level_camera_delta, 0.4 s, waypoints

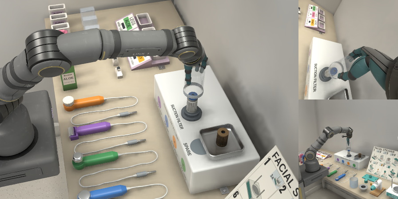R 116 805 925, 0 100 0, 51 0 86, 50, tips 13 9 105, 17 71 105, 3 71 105. Base. Camera 960, -1 70 72, 100 1 0

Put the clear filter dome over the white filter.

R500545497500434500485t502527494i500483498m500488498 B500500500
